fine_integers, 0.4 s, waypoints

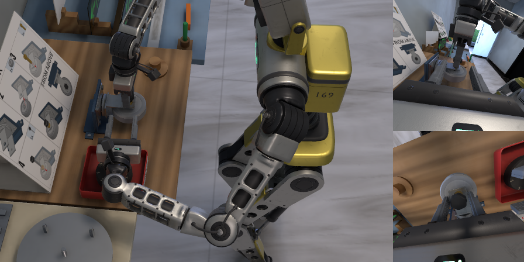R 455 0 113, 0 0 -100, 11 99 0, 44. L 459 106 140, -1 -100 0, -100 1 0, 54. Base. Camera 273 1144 1576, -1 -58 -82, -100 -3 3
45458,-40,11288,-1789,-31339,-46,4433,45869,10608,14017,11977,-12111,11977,5398,0,0,0

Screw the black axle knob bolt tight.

45456,-19,11310,9154,-30018,-39,433,45876,10607,14017,11978,-12110,11976,5398,-4,-4,-1
